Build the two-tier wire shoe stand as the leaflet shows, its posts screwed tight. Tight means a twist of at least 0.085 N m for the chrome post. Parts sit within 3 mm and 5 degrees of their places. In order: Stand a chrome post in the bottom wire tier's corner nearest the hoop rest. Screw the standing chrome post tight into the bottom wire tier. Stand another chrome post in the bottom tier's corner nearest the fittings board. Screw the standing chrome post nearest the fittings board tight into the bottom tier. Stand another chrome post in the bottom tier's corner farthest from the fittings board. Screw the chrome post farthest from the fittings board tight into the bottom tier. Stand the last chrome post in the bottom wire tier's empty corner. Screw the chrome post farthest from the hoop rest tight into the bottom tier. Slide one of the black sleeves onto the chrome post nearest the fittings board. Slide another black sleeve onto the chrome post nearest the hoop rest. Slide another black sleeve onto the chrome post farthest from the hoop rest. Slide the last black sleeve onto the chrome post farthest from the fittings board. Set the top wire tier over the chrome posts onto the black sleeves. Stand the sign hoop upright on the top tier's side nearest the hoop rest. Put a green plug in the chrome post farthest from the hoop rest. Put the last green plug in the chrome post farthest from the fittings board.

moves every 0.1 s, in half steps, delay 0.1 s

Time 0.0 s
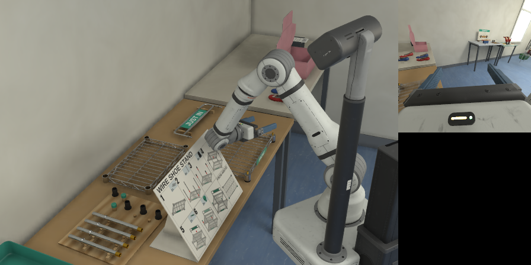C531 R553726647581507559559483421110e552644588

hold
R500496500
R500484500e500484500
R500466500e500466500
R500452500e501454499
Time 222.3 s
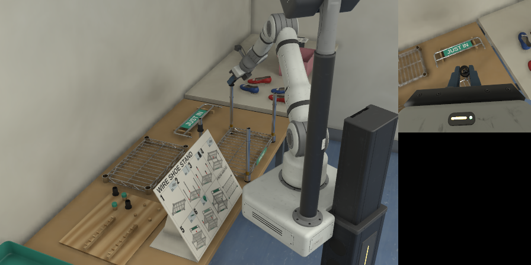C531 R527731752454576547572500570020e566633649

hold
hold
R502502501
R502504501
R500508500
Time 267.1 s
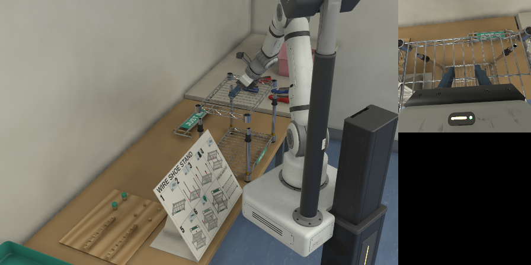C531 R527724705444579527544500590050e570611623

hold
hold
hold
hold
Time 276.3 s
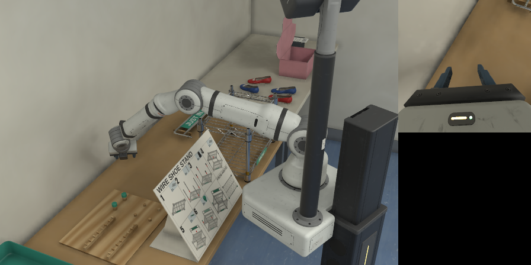C531 R411777671494579561600500510061e486676608

B511500474
B517499456
R500502506 B522498438
R503500507 B527497423
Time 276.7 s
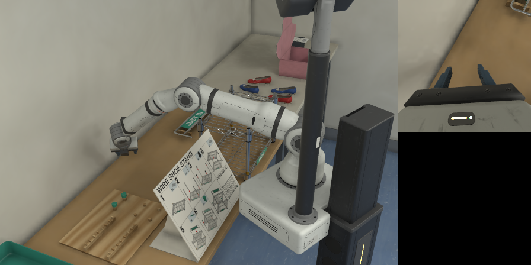C531 R412777681496579561600500506061e485676615

B530495412
R502502502 B533493405
B533491401
R502500502 B534488407
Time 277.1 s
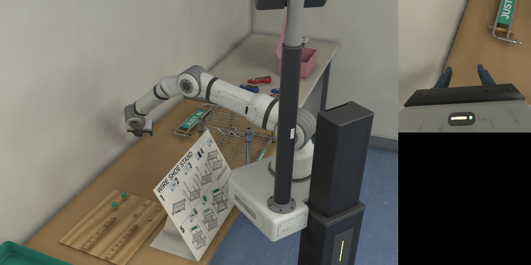C531 R430777722508579561599500486061e488676643

B532485416
B530481430
B526478447
R497498497 B521475462
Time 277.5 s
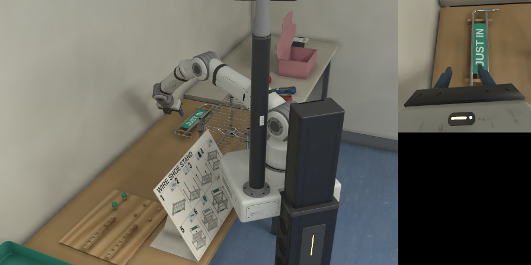C531 R465777768523579557592500461061e501676677

B515473477
R502498499 B495499511
hold
hold
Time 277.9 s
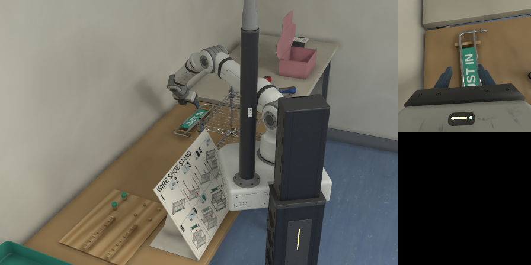C531 R478778783528580554589500454061e506676687

hold
hold
hold
hold
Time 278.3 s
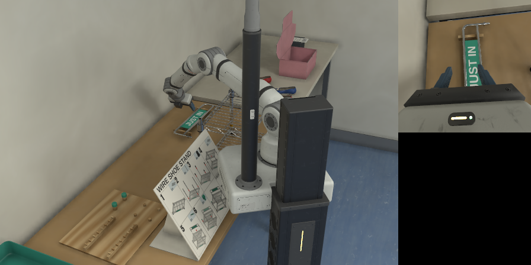C531 R475778779527579555590500455061e505676685

hold
hold
hold
B500500500
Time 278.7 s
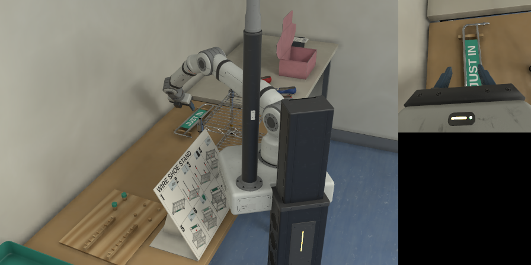C531 R475777778527579555590500456061e505676685

hold
hold
hold
hold
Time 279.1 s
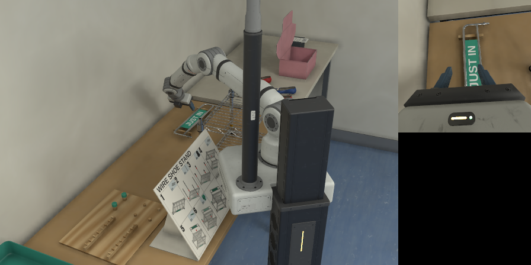C531 R475777778527579555590500456061e505676685

hold
B499500503
B497500507
B496500510
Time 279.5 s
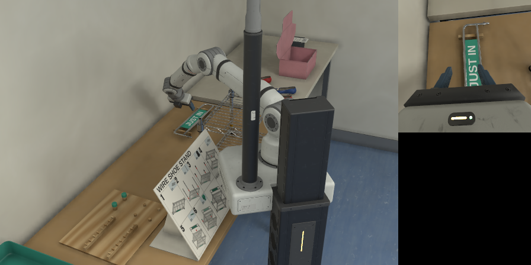C531 R474777778527579555590500456061e505676684

B497500510
R504504501500500500520 B501500499
R519518509500502500500
R532532516500504500500
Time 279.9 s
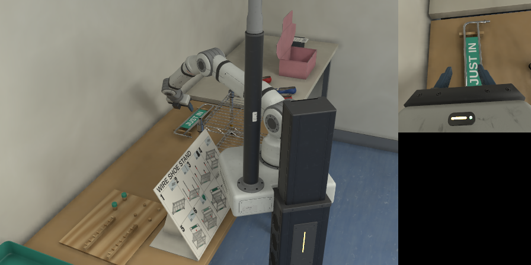C531 R473777776526579556590500457066e504676683

R542538517500504500500
R542540515500504500500
R531544514
R519544507
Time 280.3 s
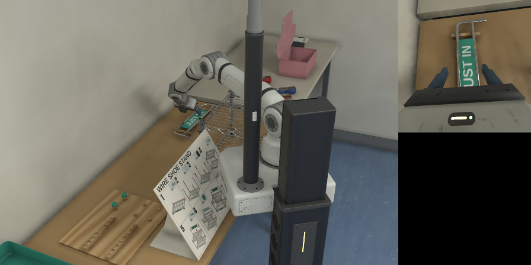C531 R481786780528579555589500454081e507681686

R509538504
R502534501
R500532500
R499528498
